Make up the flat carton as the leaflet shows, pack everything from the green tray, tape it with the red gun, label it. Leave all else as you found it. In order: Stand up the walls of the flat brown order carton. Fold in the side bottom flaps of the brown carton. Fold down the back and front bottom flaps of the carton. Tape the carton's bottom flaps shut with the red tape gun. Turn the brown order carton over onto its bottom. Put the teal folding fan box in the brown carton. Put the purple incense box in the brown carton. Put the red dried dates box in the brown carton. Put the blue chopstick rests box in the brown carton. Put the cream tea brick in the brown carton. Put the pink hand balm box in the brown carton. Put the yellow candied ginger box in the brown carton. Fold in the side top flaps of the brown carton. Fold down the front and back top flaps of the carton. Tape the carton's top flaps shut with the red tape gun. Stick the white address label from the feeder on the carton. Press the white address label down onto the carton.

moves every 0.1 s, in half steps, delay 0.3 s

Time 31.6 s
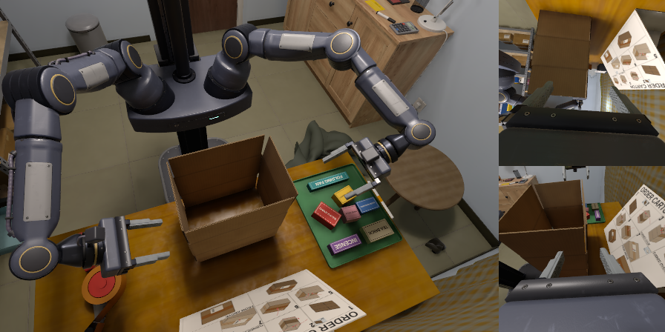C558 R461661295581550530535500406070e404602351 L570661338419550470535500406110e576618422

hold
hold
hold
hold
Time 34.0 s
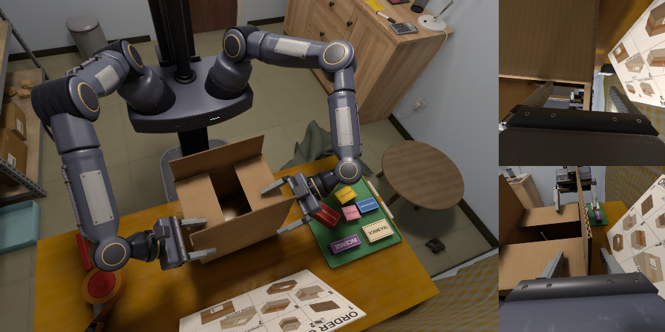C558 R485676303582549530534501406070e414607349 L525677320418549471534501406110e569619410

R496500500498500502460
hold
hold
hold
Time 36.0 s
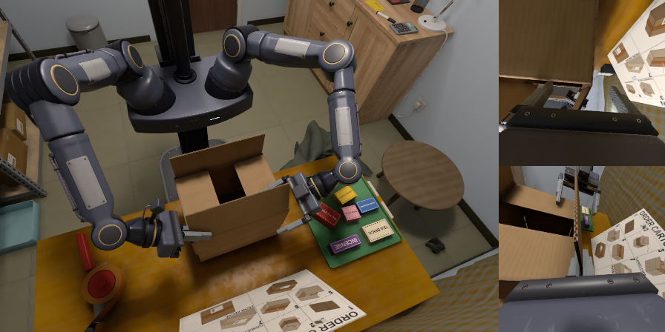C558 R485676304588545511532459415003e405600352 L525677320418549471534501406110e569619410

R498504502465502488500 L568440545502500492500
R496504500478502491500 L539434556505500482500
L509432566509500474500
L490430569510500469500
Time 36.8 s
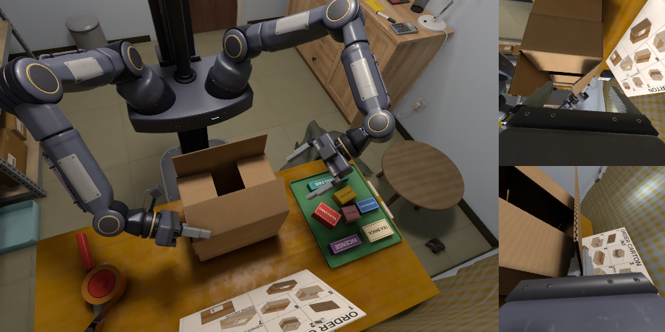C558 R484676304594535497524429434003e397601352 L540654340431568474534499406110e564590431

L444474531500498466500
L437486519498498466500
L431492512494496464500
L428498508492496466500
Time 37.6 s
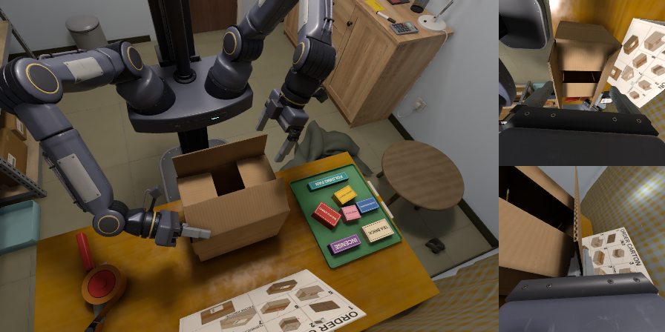C558 R484676304594535496524429434003e397601352 L517643353476593472535481408110e541568445

hold
hold
hold
hold
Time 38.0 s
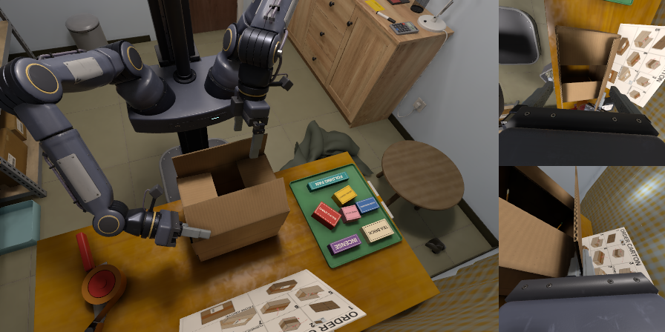C558 R484676304594535496524429434003e397601352 L505642354495595468533471410110e536566443

hold
hold
L502500504
hold
hold
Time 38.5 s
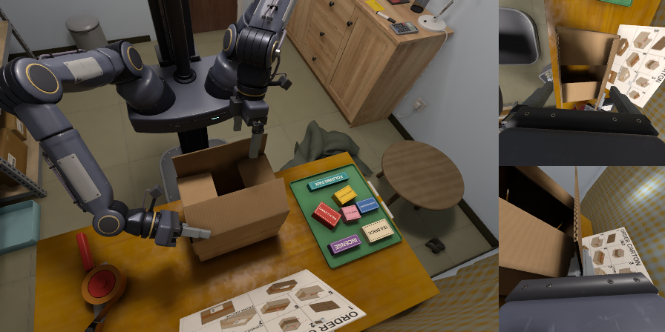C558 R484676304594535496524429434003e397601353 L505642354494595468533472410110e537566443

hold
L498532502492500498500
L500562500486502499500
L505558488486502499500
L512540469486502499500
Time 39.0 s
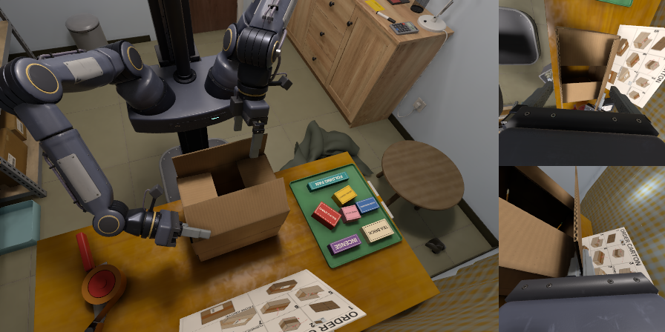C558 R484676304594535496524429434003e397601353 L506643354494594467533471410110e537566443

L517522451486502499500e512514465
L521514443486500499500e514516463
L517524451486500499500
L512538467484502499500
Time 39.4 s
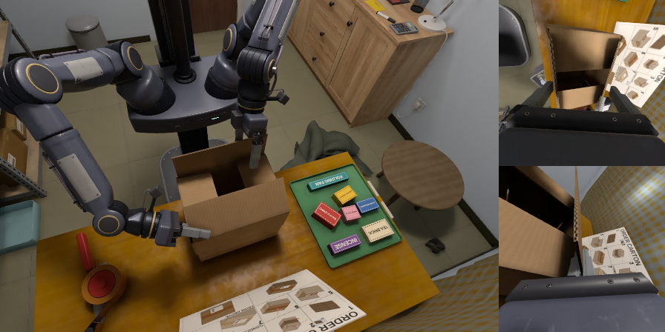C558 R484676304594535496524429434003e397601353 L507655349495591458531461413110e538568438

L507552484486502499500
L504558496490500497500
R498502506 L502552502494500498500
L500540504
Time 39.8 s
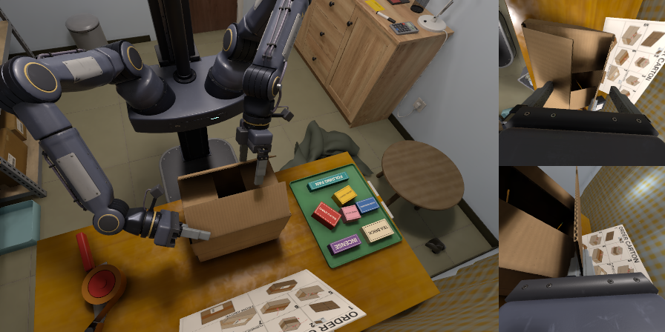C558 R484676303593535493522429433003e396601353 L510660340494586450530453417110e539570432

L500526504498500498500
L500516506
hold
hold
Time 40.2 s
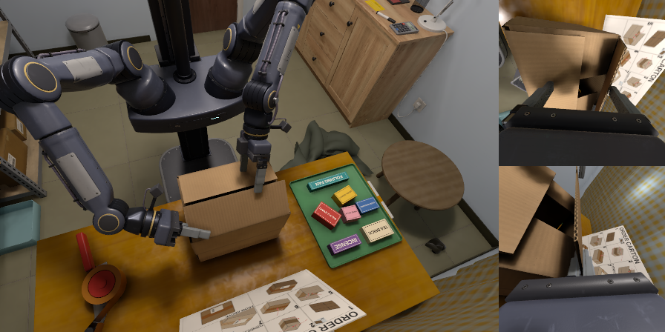C558 R484676304594535494522428434003e396601353 L511668339495584446530450419110e536570428

R498502502500496500517
hold
hold
hold
hold
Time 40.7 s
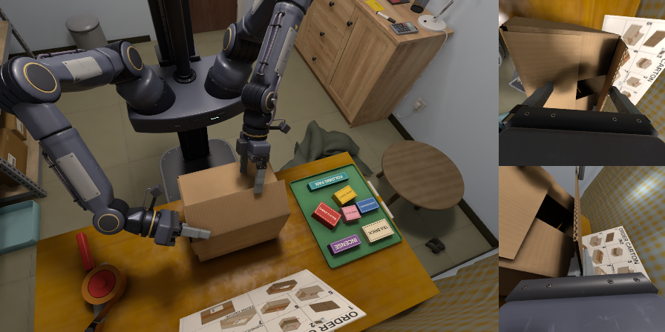C558 R484676304594535494522428434003e396601353 L511669340495584445529449419110e536570428

hold
R498502506
R495492514
R489482521
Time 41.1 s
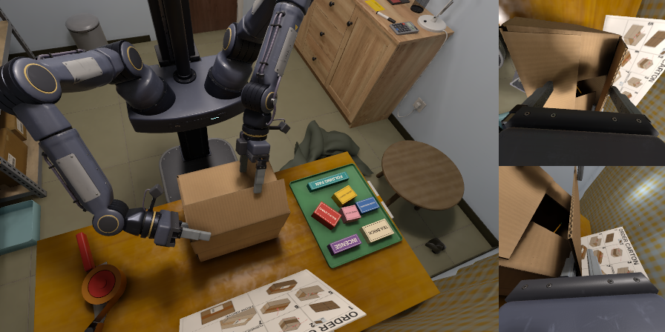C558 R484676304594534495523428435019e396601352 L510669340495584446529450419110e536570428

R467472524
R443464523
R421458516
R408460511500498500500 L502510502502500500500
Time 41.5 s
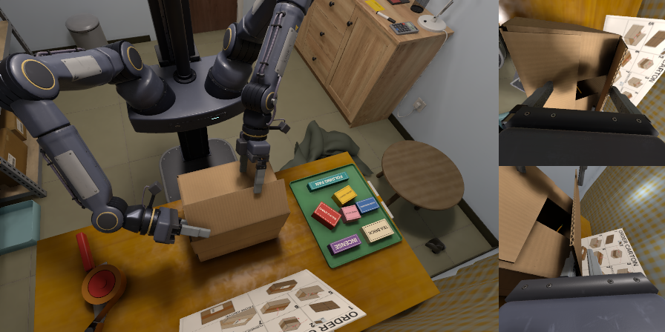C558 R483673306594534495523428435020e393597355 L510669340495584446529450419110e536570428

R404472505496492506500 L504516498514498501500
R406486499491486513500 L506524496528496503500
R417500492487480519500 L506528496536496502500
R431512488485476523500 L504530498536496504500
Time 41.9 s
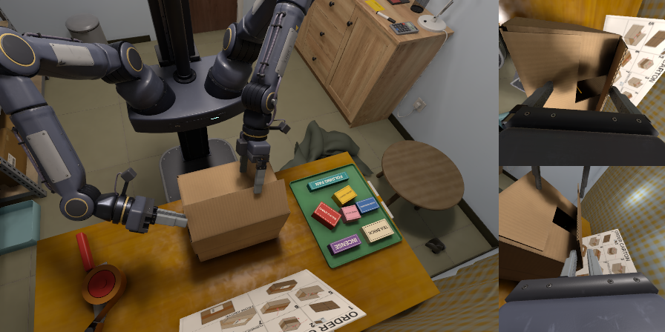C558 R465665309594535496524428435020e385589364 L510669340495585448530451418110e538572426

R439516487485474525500 L504532500536498504500
R439518487485474525500 L502534502538498504500
R439518487483476525500 L502534504538498504500e507550440
R441518487483476525500 L502532504534498504500
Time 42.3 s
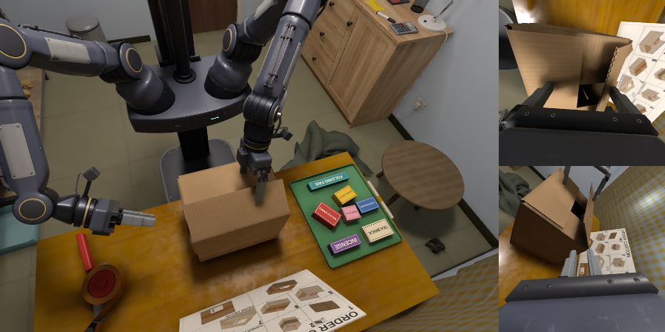C558 R447666307587548506544427448020e384589364 L511673338494595470533474409110e541579417

R441518487483476525500 L500526506522500503500
R441518487483476525500 L500518506510500501500
R443522489483476525500
R445524491485476525500
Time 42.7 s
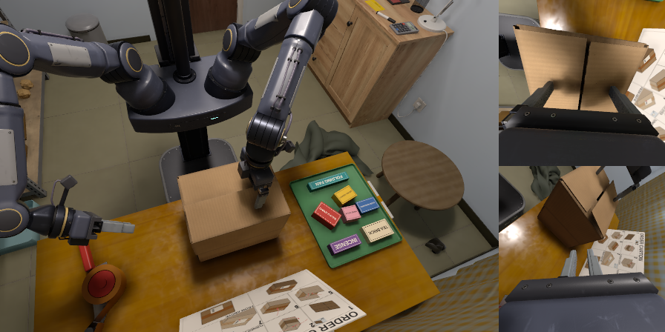C558 R435670304576563513563431464020e385590363 L511676337492599492534495406109e541586408

R443528491485474525500
R445530491483476523500
R447534491483476523500
R449536491483476525500
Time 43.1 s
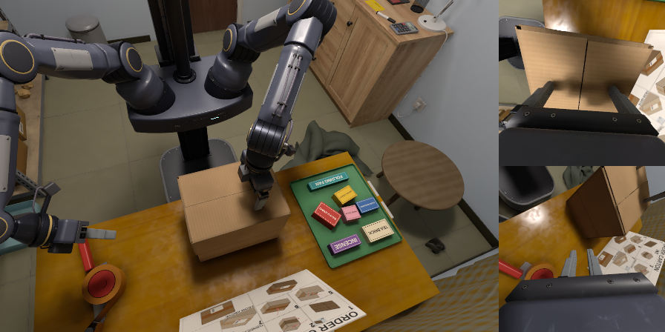C558 R421675301558580518582443488020e387593360 L511677337492600496534499406109e541587407

R452540493483476525500
R452544495483476525500
R456544494483476525500
R456544494483476525500
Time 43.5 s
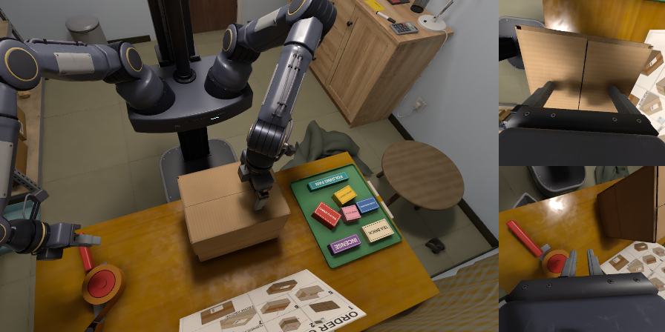C558 R409683299539591516590459511020e389594359 L511677337492600496534499406109e541587407

R456546494483476525500
R458546494483476525500
R460542494485478523500
R464536494487480521500
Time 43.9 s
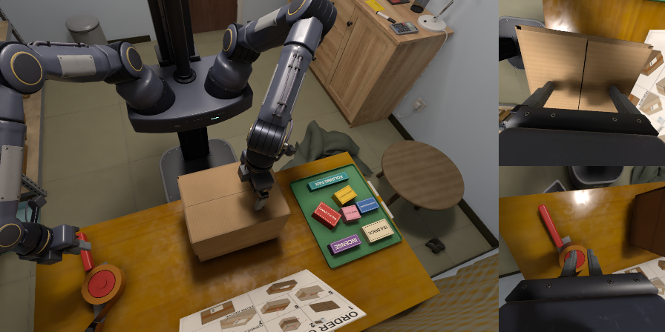C558 R398694297519598510592478532020e390595358 L511677337492600496534499406109e541587407

R474524497491486515500
R488512501494494508500
hold
R500498502500500500500
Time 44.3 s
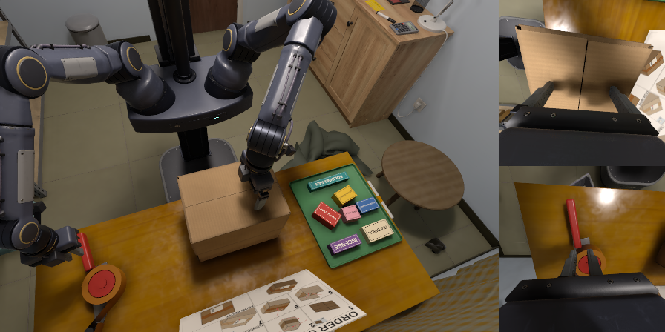C558 R391702295504600502588496547020e392596357 L511677337492600496534499406109e541587407

hold
hold
hold
hold
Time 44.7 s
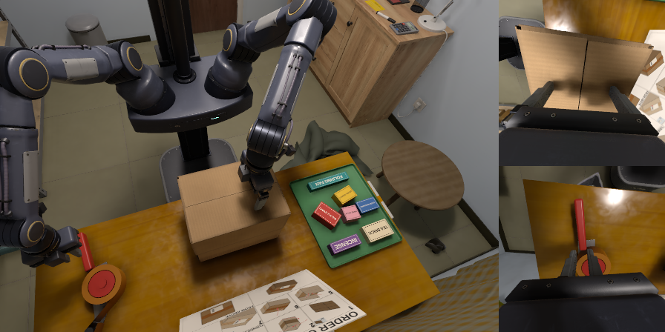C558 R389704295500600500587500549020e392596356 L511677337492600496534499406109e541587407

R502500502
R504500502
hold
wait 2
R500528504500500500536
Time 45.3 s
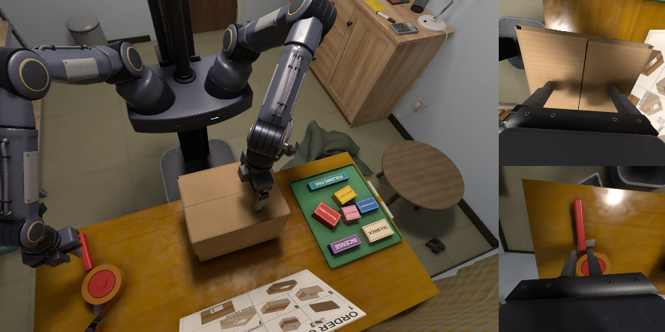C558 R389704295500600500587499549020e393596356 L511677337492600496534499406109e541587407

R500558504
R500570506
R500566506
R500560504
R500556502
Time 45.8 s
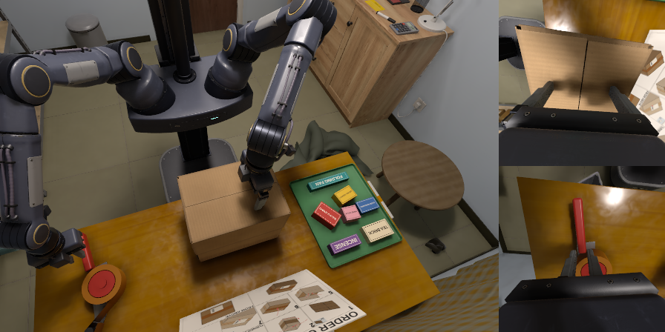C558 R389712296500600501587499549031e392602353 L511677337492600497534500406109e541587407

R500552502
R502546502
R502526502
R500508502
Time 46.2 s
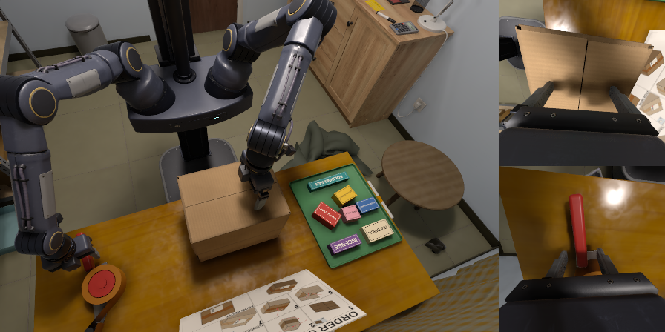C558 R389725296500600501587499549056e392609350 L511677337492600497534500406109e541587407

hold
hold
R502498502500498500460
R502498502500498500460
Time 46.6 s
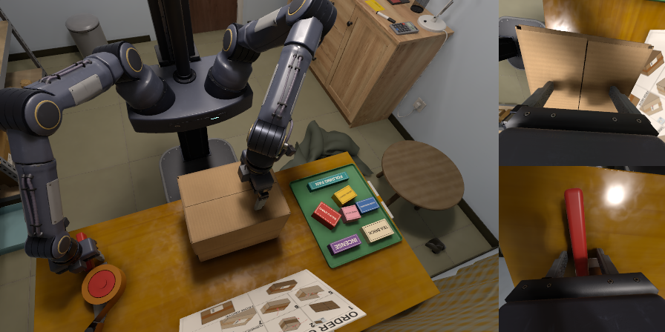C558 R389731296501600500587499549056e392613348 L511677337492600497534500406109e541587407

R500498502500500500460
R500498502498500500460
R500498500498500502467
hold
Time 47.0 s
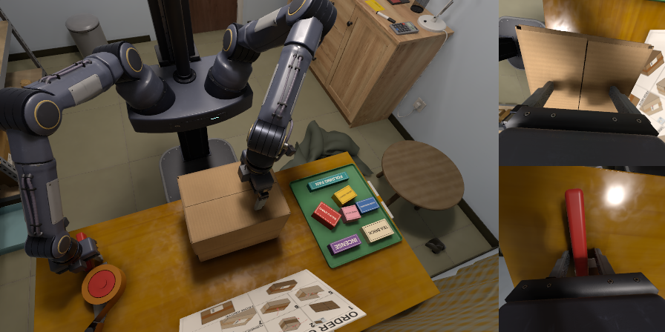C558 R389731296501600501587499550033e392613348 L511677337492600497534500406109e541587407

R502492502500500500500
R502464502
R502430500
R506414498496506496500
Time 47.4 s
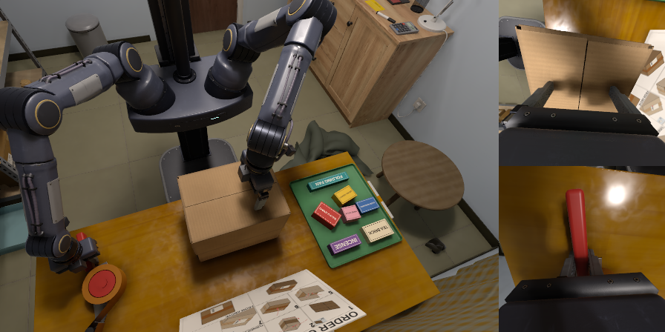C558 R389731296500600500587500550022e392613348 L511677337492600497534500406109e541587407

R510424497494514494500
R518452495492522492500
R524480493489530489500
R528494491487534487500
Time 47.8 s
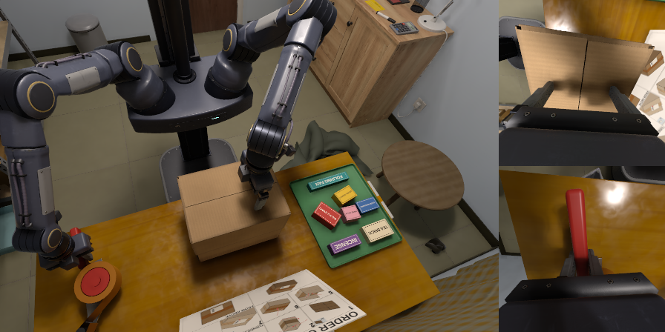C558 R390716296501600499589500546022e393602353 L511677337492600497534500406109e541587407

R526494491485532487500
R516494497489518491500
hold
hold
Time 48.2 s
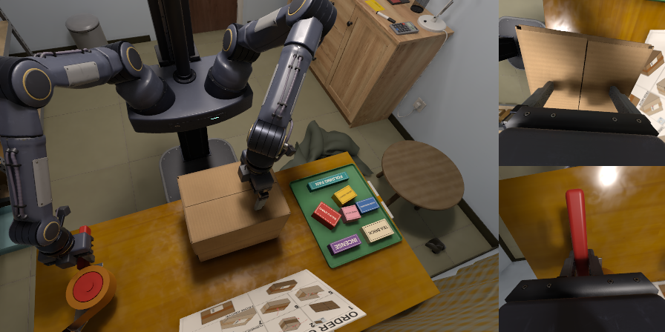C558 R395714294507599491597496526022e393600354 L511677337492600497534500406109e541587407

R502496500
hold
hold
hold
R502496500
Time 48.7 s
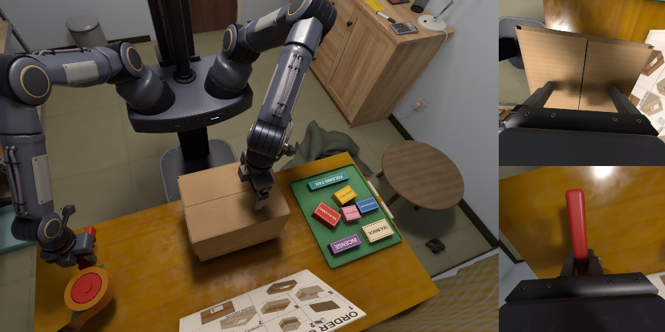C558 R396714294509599488598494521022e392599355 L511677337492600497534500406109e541587407

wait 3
R512492497492516494500
R524490493487530487500
R528488493487532485500
R526490495489532485500
